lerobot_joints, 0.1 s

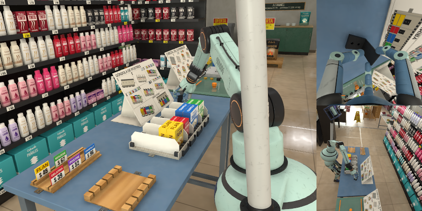R joints 52 53 69 45 28 -60, 504 -560 63, 52 -25 -82, 74 -36 57, 36, tips 0 -22 143, 25 11 145, -26 11 145. Torso joints 279. Base. Camera -170 755 565, 50 -79 -35, -85 -53 -3
{"j1.pos": 51.5, "j2.pos": 52.9, "j3.pos": 68.6, "j4.pos": 45.3, "j5.pos": 28.0, "j6.pos": -59.6, "grip.pos": 25, "thumb_x.pos": 0.0, "thumb_y.pos": -22.2, "thumb_z.pos": 143.4, "index_x.pos": 25.4, "index_y.pos": 11.1, "index_z.pos": 145.3, "middle_x.pos": -25.9, "middle_y.pos": 11.3, "middle_z.pos": 145.1, "t1.pos": 278.7, "forward.pos": 0.0, "left.pos": 0.0, "turn_left.pos": 0.0}

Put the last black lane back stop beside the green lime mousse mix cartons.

{"j1.pos": 51.5, "j2.pos": 53.1, "j3.pos": 67.8, "j4.pos": 44.5, "j5.pos": 28.4, "j6.pos": -58.7, "grip.pos": 15, "thumb_x.pos": 0.0, "thumb_y.pos": -21.8, "thumb_z.pos": 143.2, "index_x.pos": 14.6, "index_y.pos": 8.0, "index_z.pos": 141.8, "middle_x.pos": -14.9, "middle_y.pos": 8.2, "middle_z.pos": 141.6, "t1.pos": 278.7, "forward.pos": 0.0, "left.pos": -0.1, "turn_left.pos": 0.0}
